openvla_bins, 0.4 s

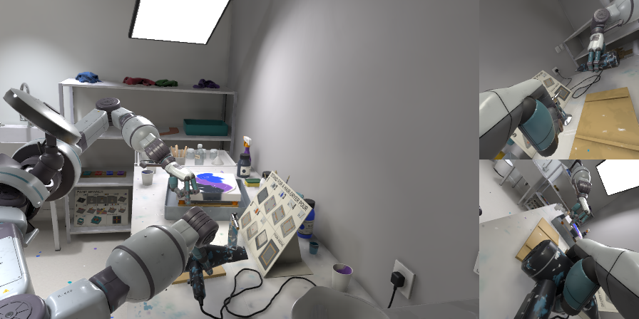R -106 319 1183, 22 85 48, -23 -44 87, 60, tips 20 16 153, 29 97 154, 7 96 154. L -208 168 1508, 23 97 10, -83 14 53, 0, tips 30 -54 100, 26 -60 154, 9 -54 93. Base. Camera 1560, 8 -96 -27

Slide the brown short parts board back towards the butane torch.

104 171 133 128 120 133 97 128 128 128 128 128 128 128 128 128 128 128 128 128 128 128 0 128 128 128 128 128 128 128 128 128 128 128 128
